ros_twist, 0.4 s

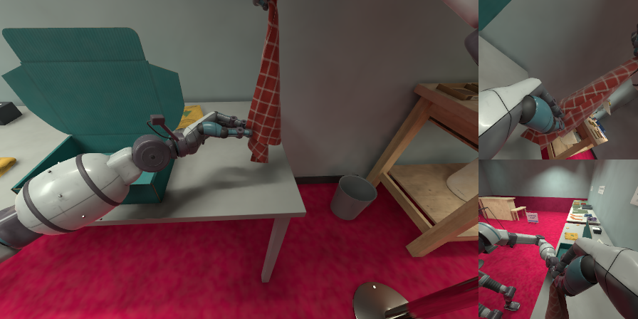R 716 -111 486, -50 4 -87, 9 100 0, 0, tips 19 57 150, 31 68 154, 5 67 154. L 685 -65 200, -21 -98 -7, -98 21 -1, 0, tips 21 -49 155, 30 -66 156, 6 -62 155. Base. Head -5 42. Camera 248 -7 490, 74 -7 -67, -9 -100 0

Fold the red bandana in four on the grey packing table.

right_twist: {linear: {x: 0.000, y: 0.000, z: 0.000}, angular: {x: 0.00, y: 0.00, z: 0.00}}
right_gripper: {position: 0.000}
right_thumb: {thumb_x: 0.000, thumb_y: 0.000, thumb_z: 0.000}
right_index: {index_x: 0.000, index_y: 0.000, index_z: 0.000}
right_middle: {middle_x: 0.000, middle_y: 0.000, middle_z: 0.000}
left_twist: {linear: {x: 0.000, y: 0.000, z: 0.000}, angular: {x: 0.00, y: 0.00, z: 0.00}}
left_gripper: {position: 0.000}
left_thumb: {thumb_x: 0.009, thumb_y: -0.068, thumb_z: -0.030}
left_index: {index_x: -0.004, index_y: 0.043, index_z: -0.021}
left_middle: {middle_x: 0.002, middle_y: 0.024, middle_z: -0.013}
cmd_vel: {linear: {x: 0.000, y: 0.000}, angular: {z: 0.000}}
head: {pan: 0.00, tilt: 0.00}
